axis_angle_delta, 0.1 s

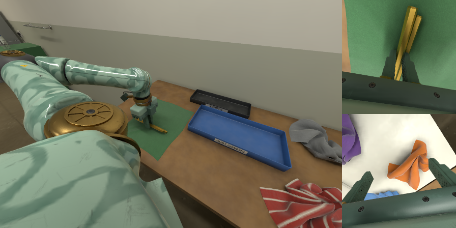R 302 -360 182, 0 1 -100, 0 100 1, 110. L 262 437 27, 3 -6 -100, 86 52 -1, 13. Base. Head 62 42. Camera 183 74 412, 35 66 -67, 88 -47 0

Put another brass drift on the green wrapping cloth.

left position: -0.1 0.0 0.1; gripper: 0.8
base: 0.0 0.0 0.0
head: -0.1 0.0
